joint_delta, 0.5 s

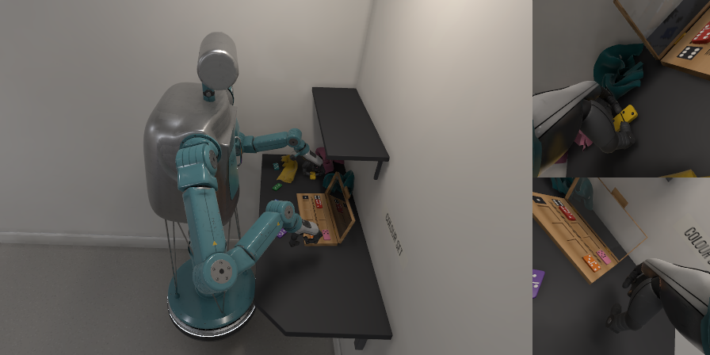R joints 25 57 -44 132 26 -69 47, 402 -216 73, 0 0 -100, 97 25 0, 23, tips 16 21 106, 16 73 108, 6 44 74. L joints 10 17 -5 108 14 -72 6, 481 265 10, 0 0 -100, -100 6 0, 11, tips 17 -28 107, 18 -64 108, 7 -44 65. Torso joints 308. Base. Camera 262 -981 961, 0 79 -61, 100 2 3

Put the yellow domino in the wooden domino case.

R500500500500500500500501t500500500i500500500m500500500 L513458454551437437540489t500497498i501505499m500500500 B500500500
